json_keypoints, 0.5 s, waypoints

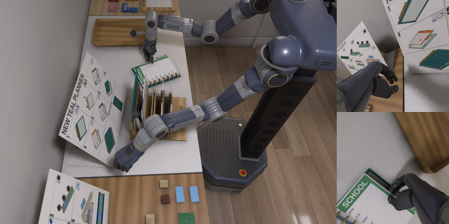R 564 -172 32, -34 52 -78, 48 -62 -62, 6, tips 15 39 123, 23 61 126, 7 59 126, -10 43 55, -22 42 51. L 567 468 96, 5 3 -100, -80 -60 -6, 8, tips 15 -36 125, 23 -58 126, 6 -58 125, -10 -40 66, -22 -39 59. Base. Camera 393 878 1075, 3 -57 -82, -99 -11 4
{"right": {"points": [604.2, -235.2, 126.3, 557.6, -164.2, 40.5, 570.2, -180.4, 24.2], "thumb": [14.9, 38.8, 123.4], "index": [23.1, 60.6, 125.8], "middle": [6.7, 59.2, 126.4], "ring": [-10.1, 43.4, 55.4], "little": [-22.0, 41.8, 50.7]}, "left": {"points": [561.0, 464.4, 215.5, 555.6, 460.0, 94.9, 577.9, 476.6, 96.5], "thumb": [14.7, -35.5, 124.8], "index": [23.4, -58.3, 125.5], "middle": [6.2, -58.4, 125.1], "ring": [-10.1, -40.0, 65.7], "little": [-21.8, -39.4, 59.2]}, "base": [0.0, 0.0, 0.000]}

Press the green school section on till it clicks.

{"right": {"points": [591.9, -217.4, 135.9, 547.5, -150.3, 43.0, 576.1, -187.5, 17.8], "thumb": [14.9, 22.8, 124.5], "index": [23.1, 71.0, 125.5], "middle": [6.7, 70.9, 124.8], "ring": [-10.0, 41.1, 62.9], "little": [-21.1, 39.8, 57.0]}, "left": {"points": [561.1, 464.5, 215.6, 555.7, 460.0, 95.0, 577.9, 476.5, 96.6], "thumb": [14.0, -34.7, 124.5], "index": [23.5, -58.9, 125.6], "ring": [-10.1, -40.0, 65.8], "little": [-21.6, -39.4, 59.2]}}
